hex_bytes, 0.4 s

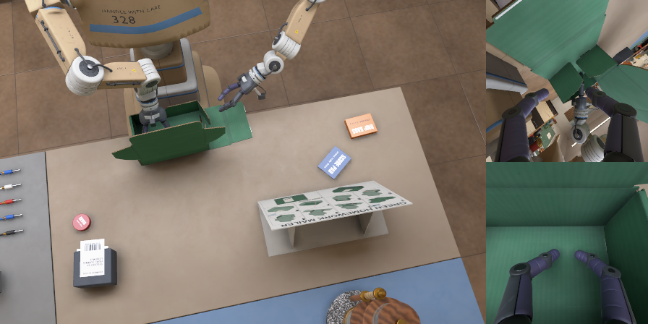R -284 1527 600, 13 80 -59, -98 1 -21, 24, tips 0 -20 146, 0 20 146. L -60 1471 735, -76 50 -41, 8 -55 -83, 59, tips 0 38 146, 0 -38 147. Base. Camera 1545, 1 94 33, 100 -1 0

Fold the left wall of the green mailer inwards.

800800800800800800CE38008008008008008008B653F7703EA88930C880800800800800800800800800800
